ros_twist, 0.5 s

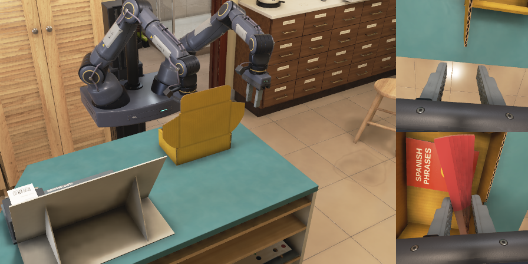R 483 24 987, 0 -1 -100, -96 -28 0, 25. L 589 245 1068, -1 -5 -100, -100 -6 1, 39. Base. Camera 1795 -643 1884, -74 40 -54, 47 88 2

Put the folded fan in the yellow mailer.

right_twist: {linear: {x: 0.016, y: -0.001, z: -0.083}, angular: {x: 0.01, y: 0.01, z: -0.02}}
right_gripper: {position: 0.010}
left_twist: {linear: {x: 0.000, y: 0.000, z: 0.000}, angular: {x: 0.00, y: 0.00, z: 0.00}}
left_gripper: {position: 0.039}
cmd_vel: {linear: {x: 0.000, y: 0.000}, angular: {z: 0.000}}
